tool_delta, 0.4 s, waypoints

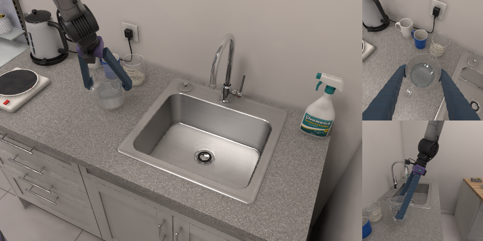R -284 851 1070, 1 89 45, 100 0 -2, 124. Camera 1885, 1 70 71, 100 -1 0

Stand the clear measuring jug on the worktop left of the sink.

R493484527501500499492
